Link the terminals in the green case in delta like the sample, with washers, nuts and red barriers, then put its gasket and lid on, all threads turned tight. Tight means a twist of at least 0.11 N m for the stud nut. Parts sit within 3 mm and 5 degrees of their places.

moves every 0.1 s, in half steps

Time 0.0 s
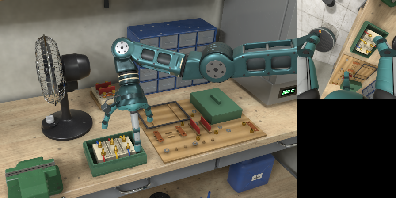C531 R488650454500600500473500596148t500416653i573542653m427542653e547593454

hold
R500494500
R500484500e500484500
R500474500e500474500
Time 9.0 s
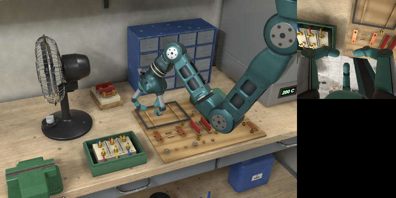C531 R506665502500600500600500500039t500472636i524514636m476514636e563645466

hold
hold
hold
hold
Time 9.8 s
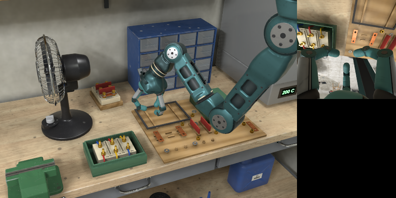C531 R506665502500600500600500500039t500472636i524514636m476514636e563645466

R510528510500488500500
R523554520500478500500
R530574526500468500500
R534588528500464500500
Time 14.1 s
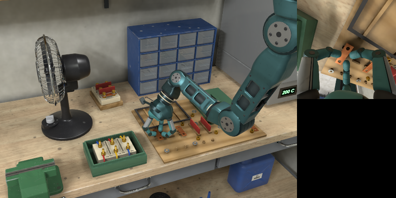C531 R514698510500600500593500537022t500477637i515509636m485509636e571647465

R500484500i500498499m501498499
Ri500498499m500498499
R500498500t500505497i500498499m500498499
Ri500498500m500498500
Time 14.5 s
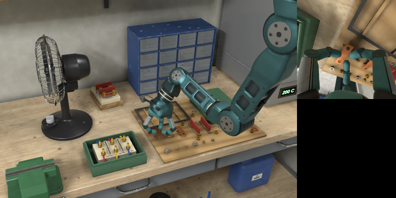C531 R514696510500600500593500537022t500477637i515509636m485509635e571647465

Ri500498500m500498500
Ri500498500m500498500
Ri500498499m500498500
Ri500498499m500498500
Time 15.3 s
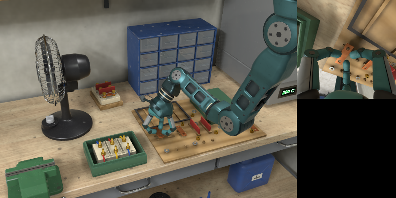C531 R514695510500600500593500537023t500477637i516509636m484509636e571647465

R487446492
R474428485
R446430470
R423448454
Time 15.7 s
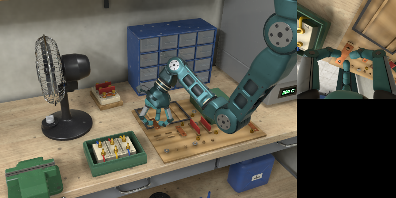C531 R509683507500600500593500537022t500477638i515509635m485509635e567646467

R405472443
R399488441
R397498439
R399500440
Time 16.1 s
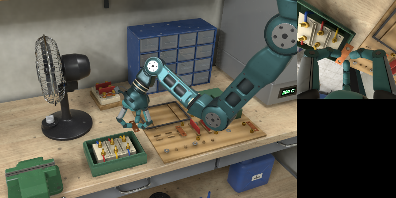C531 R488679495500600500593500537022t500477638i515509635m485509635e556642466

R405500443
R414500448
R424504456
R439508465
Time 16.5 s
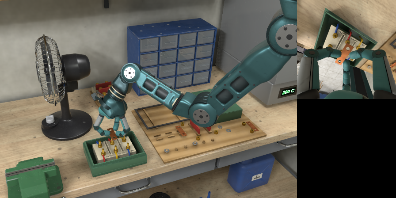C531 R470679484500600500593500537022t500477638i515509635m485509635e545637464

R454512474
R467514480
R482518489
R494518497
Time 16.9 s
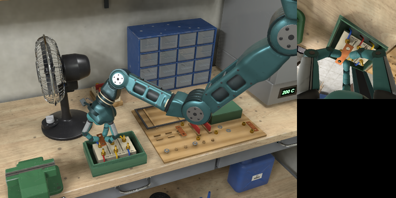C531 R462682480500600500593500537022t500477638i515509635m485509635e540634463

R500514500
R500510500
hold
hold
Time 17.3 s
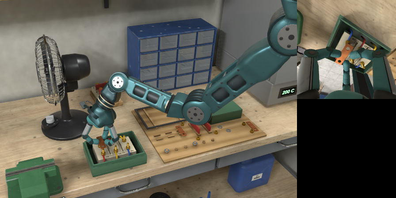C531 R462685480500600500593500537022t500477638i515509635m485509635e540635463

hold
hold
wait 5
R502508500
R502516502
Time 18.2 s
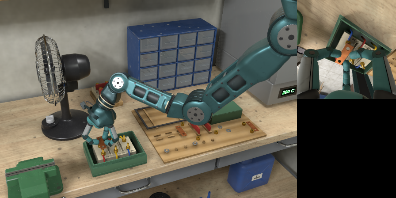C531 R463686480500600500593500537022t500477638i515509635m485509635e540635463

R500516502
R500512500
R500508500
R500510500
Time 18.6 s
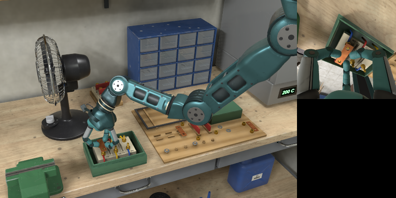C531 R462688480500600500593500537022t500477638i515509635m485509635e541635463

hold
hold
hold
R500504500
R500510500
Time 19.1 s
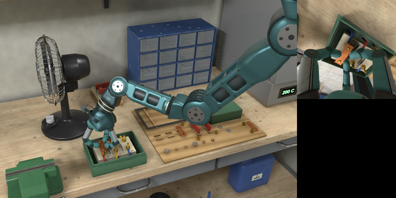C531 R462689480500600500593500537022t500477638i515509635m485509635e540635463

R502514500
R500512500
R500508500
hold
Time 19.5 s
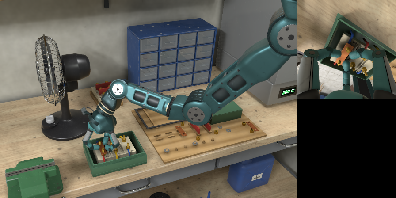C531 R462691480500600500593500537022t500477638i515509635m485509635e541635463

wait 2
Rt500502498i501500500m499500500
Rt500498499i505503501m495503501
Rt500496499i509505501m491505501
Rt500495500
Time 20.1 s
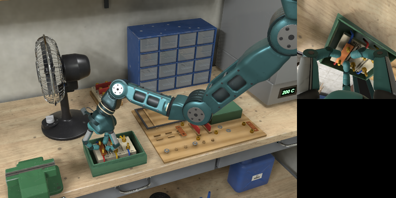C531 R462691480500600500593500537030t500475637i519511636m481511636e541635463

Rt500497500
hold
hold
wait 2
R500486500
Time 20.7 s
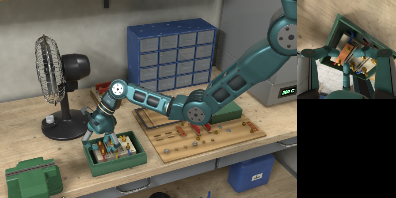C531 R462691480500600500593500537039t500472637i524514636m476514636e541635463

R504468501t500499500i501501500m499501500
R523446508500512500500
R550438517500526498500
R583452527498536498500
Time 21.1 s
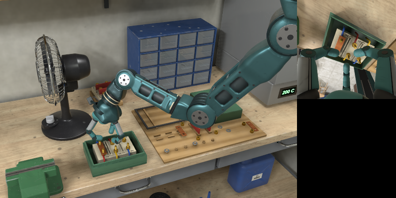C531 R469680483500600500597500526041t500471636i525514636m475514636e544637462

R608476535498542500500
R623494540500546500500
R625500542500546498500
R623502542500546498500
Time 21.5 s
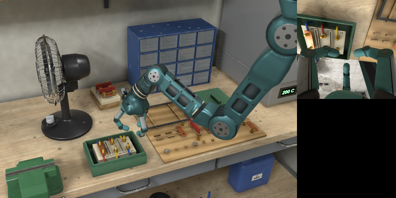C531 R493679491499600500600501494041t500471636i525514636m475514636e561646459

R623502542500546498500
R623502540500544498500
R623502540500544498500
R623502542500546498500
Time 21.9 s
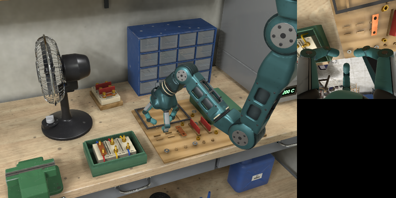C531 R518679499499600500593501464041t500471636i525514636m475514636e577650453

R623502542500546498500
R623502542500546498500
R623502542500544498500
R623502542500544498500
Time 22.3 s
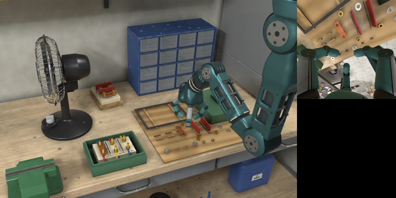C531 R543679507499600500577501436041t500471636i525514636m475514636e587651446

R623502542501546496500
R623502542501546496500
R622502544500546498500
R623502542500544498500
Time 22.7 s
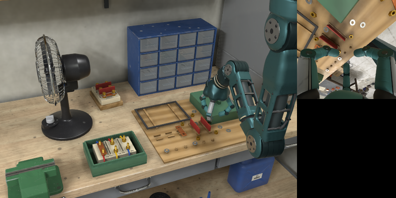C531 R568679515499600500552501415041t500471636i525514636m475514636e588651442

R625502542500544498500
R622500544500544498500
R622502544500546498500
R622504544498546498500
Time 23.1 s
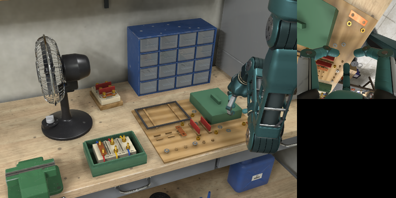C531 R593679523499600500523500403041t500471636i525514636m475514636e588651447

R621510542498544498500
R605528537501542496500
R584550529501538496500
R552562517500532498500
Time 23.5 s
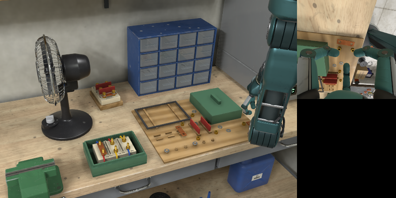C531 R612686530500600499494499400041t500471636i525514636m475514636e591651454

R525560508500524498500
R508548503
R502530502502504498500
R500514500
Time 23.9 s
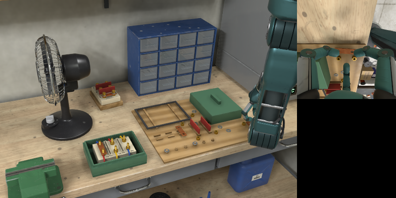C531 R614694531500600500486500401041t500471636i525514636m475514636e590651453

R500506500
hold
hold
hold
R500506500
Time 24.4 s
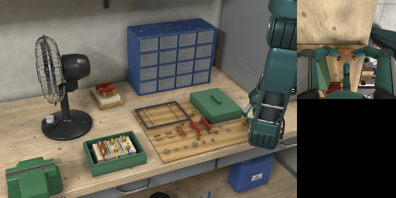C531 R614694531500600500486500401041t500471636i525514636m475514636e590651452

R502512500
R504516501
R504516501
R502516500
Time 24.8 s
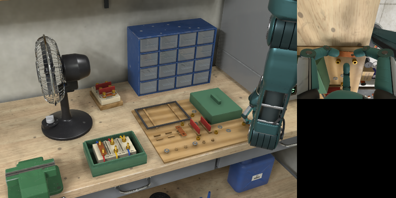C531 R615698531500600500486500401041t500471636i525514636m475514636e590651452

R500518500
R500520500
R500520500
R500518500
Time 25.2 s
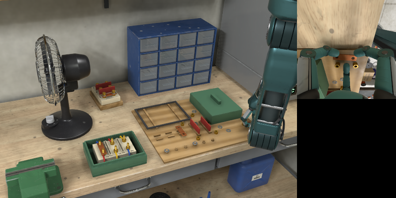C531 R615702531500600500486500401041t500471636i525514636m475514636e590651452

R500518500
hold
R500504500
hold
Rt500505500i496498500m504498500
